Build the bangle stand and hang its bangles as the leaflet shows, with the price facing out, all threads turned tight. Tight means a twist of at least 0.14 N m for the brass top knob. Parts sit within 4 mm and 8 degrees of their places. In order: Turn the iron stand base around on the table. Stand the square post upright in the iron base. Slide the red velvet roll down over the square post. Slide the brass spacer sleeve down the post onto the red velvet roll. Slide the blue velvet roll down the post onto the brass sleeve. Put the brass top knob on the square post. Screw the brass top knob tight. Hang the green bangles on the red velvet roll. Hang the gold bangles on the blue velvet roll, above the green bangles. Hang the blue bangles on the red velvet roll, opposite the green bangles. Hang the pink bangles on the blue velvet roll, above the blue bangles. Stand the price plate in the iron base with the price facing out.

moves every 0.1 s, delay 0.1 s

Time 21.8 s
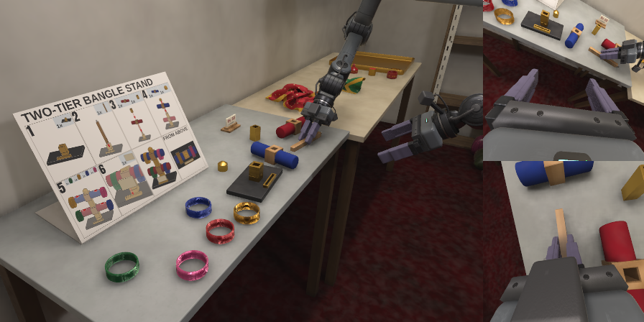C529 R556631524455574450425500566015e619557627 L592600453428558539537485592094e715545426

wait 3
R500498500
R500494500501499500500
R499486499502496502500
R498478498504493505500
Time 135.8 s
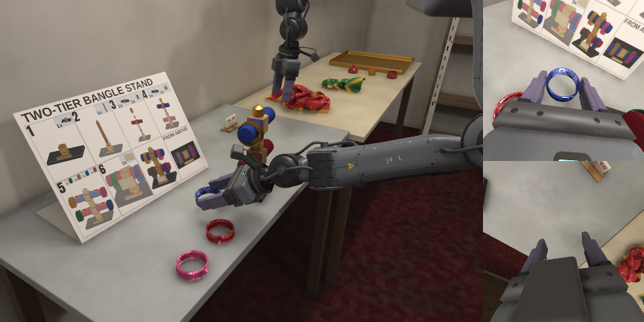C529 R536597541487599501470495595070e570486596 L486618427418548531527486595063e606558372

L540475499517499498500
L541479502518499497500
L542482503518499497500
L544484507517499496500
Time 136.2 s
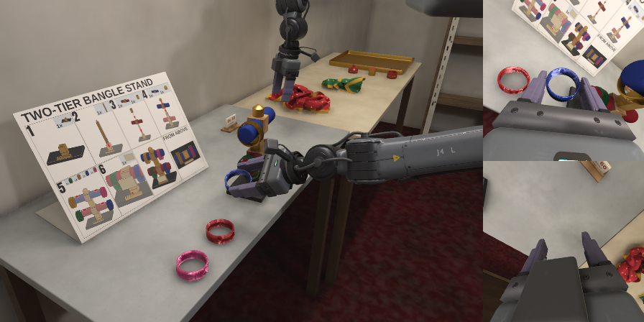C529 R536597541487599501470495595070e570486596 L507607428419541542524457587063e622550364

L544487511517500496500e534483497
L543491515518500496500
L542493518517500495500
L541496523517500495500
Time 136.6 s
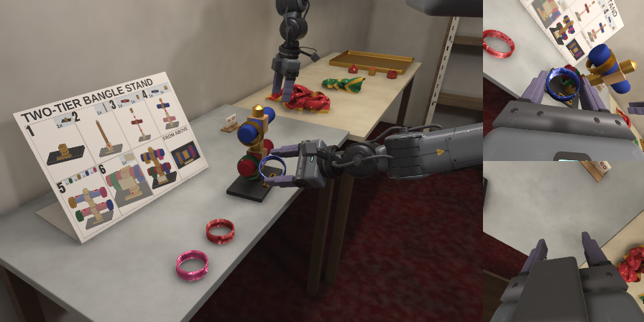C529 R536597541487599501470495595070e570486596 L524603434422536551520437575063e637543364

L538499528517501494500
L533503534517501494500
L528505537517501494500
L521507541516502493500
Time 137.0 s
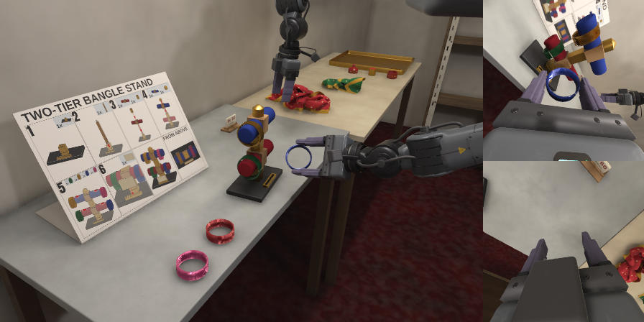C529 R536597541487599501470495595070e570486596 L540604448425528560514418555063e644542370

L514509543516503492500
L505510544516503492500e494520526
L497511543515502492500
L487510541515503492500
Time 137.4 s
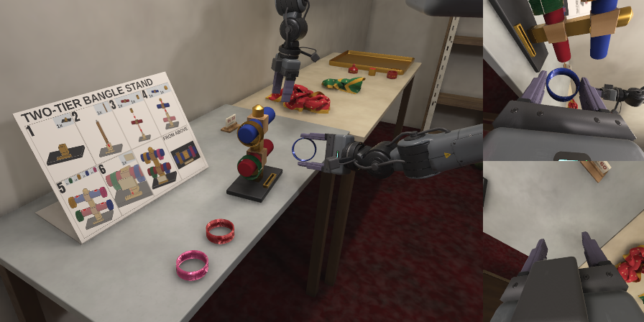C529 R536597541487599501470495595070e569486596 L542608468430521568504406533063e641551381

L477509536515503491500
L469507529514503491500
L466506523513504492500
L468504515510503494500
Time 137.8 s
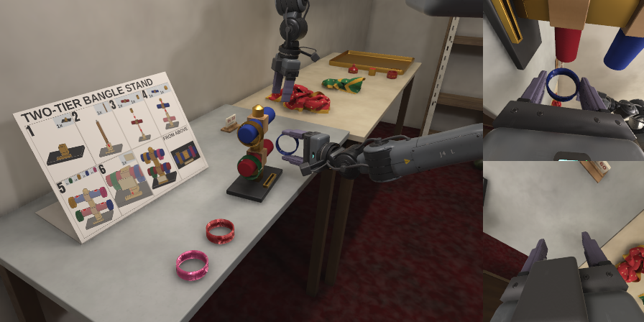C529 R536597541487599501470495595070e570486596 L530612482436513576493401511063e627561390

L474502509507502495500
L485502505
L493501502501500499500
hold
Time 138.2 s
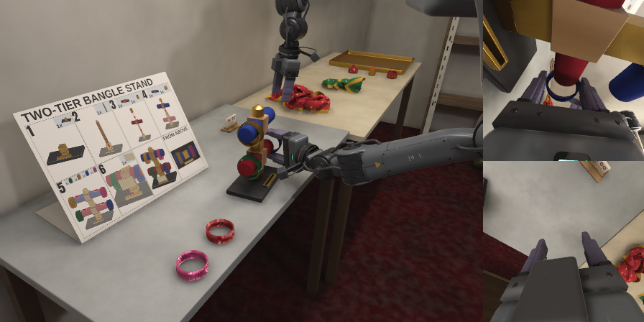C529 R536597541487599501470495595070e570486596 L522613485438511578488401504063e619564393

hold
hold
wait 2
L499500498
L498500496
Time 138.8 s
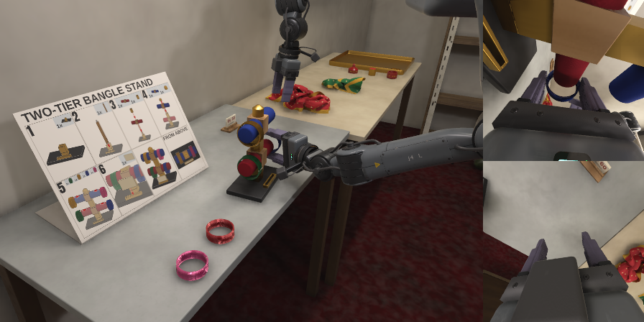C529 R536597541487599501470495595070e570486596 L522613484438511577488401504063e619564393

L495500490499501501500
L492499484
L490499480
L491500480
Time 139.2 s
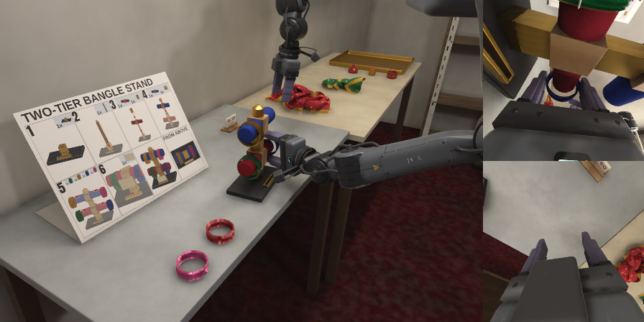C529 R536597541487599501470495595070e570486596 L519613478438511578489401505063e617563389

L492501484
L494502488
L497503493
L499504497
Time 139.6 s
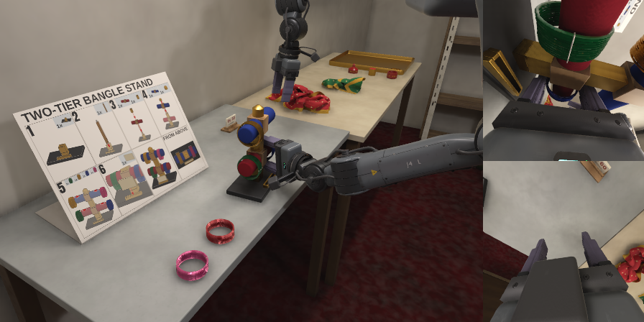C529 R536597541487599501470495595070e570486596 L516613472438511578489401505063e615563386

L500503499
L500501500
hold
hold
L500500500500500500512
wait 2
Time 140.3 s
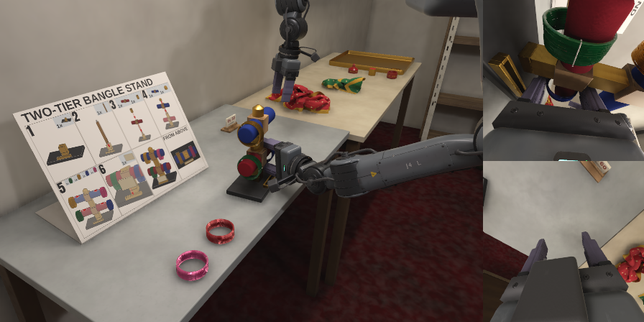C529 R536597541487599501470495595070e570486596 L516614472438511578489401505063e615563386

hold
hold
hold
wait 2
L502500500
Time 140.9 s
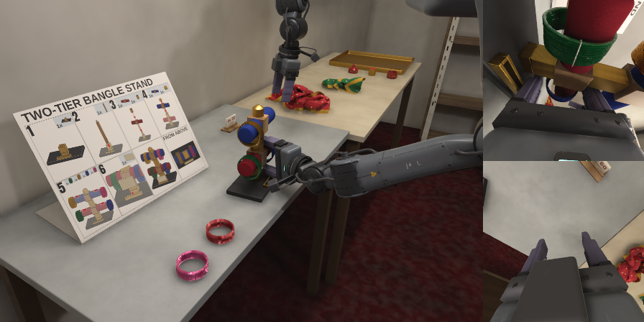C529 R536597541487599501470495595070e570486596 L516614472438511578489401505075e615563386

L505499499e506499502
L512498496
L520496493
L525494486
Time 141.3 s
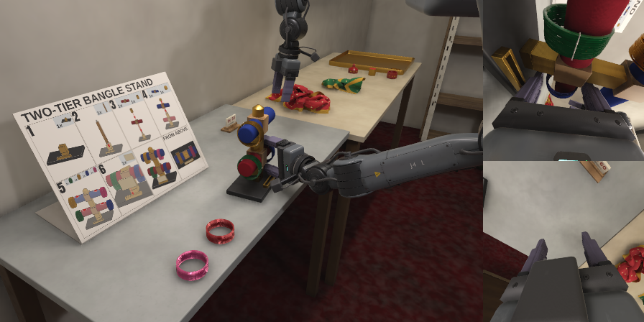C529 R535597541487599501470495595070e570486596 L520614471438511578489401505075e620561385

L526492478499499499500
L520490468497497498500
L513489461495495497503
L506487457493494496500
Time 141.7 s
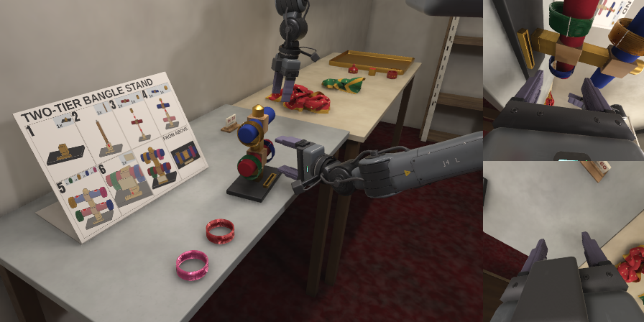C529 R536597541487599501470495595070e570486596 L530610459436515575486401508075e632553376

L502487454492493494505e525477481
L499486453492492494500
L497486454491492494503
L496486454491492495500
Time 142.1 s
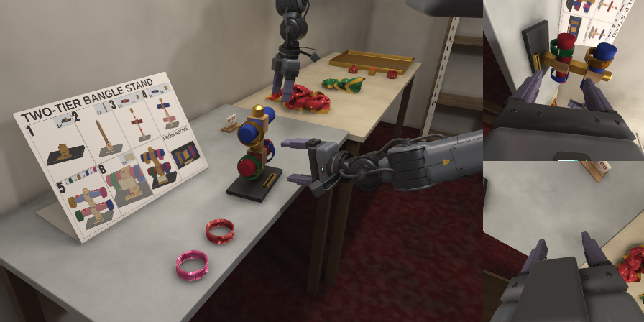C529 R536597541487599501470495595070e570486596 L531604439430530565476405519083e641543367

L495486456492492495500
L496488463494494496500
L496490472496496497505
L497494483
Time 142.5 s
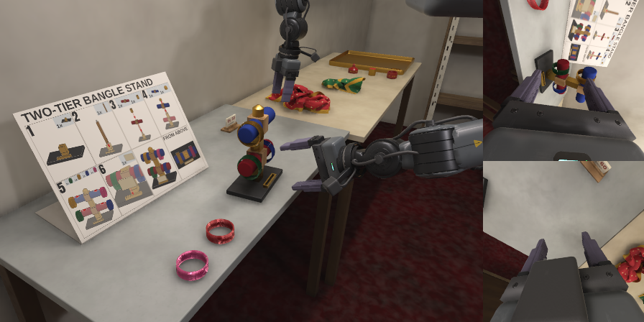C529 R536597541487599501470495595070e570486596 L529598420427542554467409526088e644534360

L498497492499499500500
hold
hold
hold
